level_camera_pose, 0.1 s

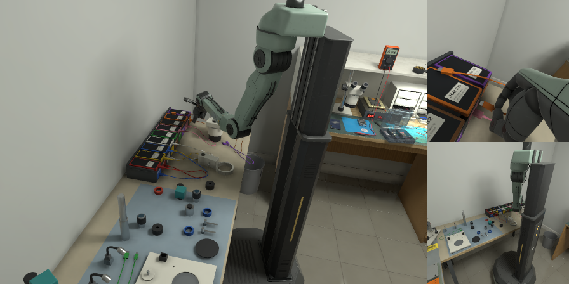R -57 921 1765, -27 96 6, 23 0 97, 0, tips 22 45 129, 25 63 131, 8 54 76, -14 52 68. Base. Camera 1745, 3 52 86, 100 -6 0
R486730691473596506523500597000t500500500i500500500m500500500r500500500 B500500500

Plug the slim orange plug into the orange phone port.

Rt500502499i501497498m500499503r500499503
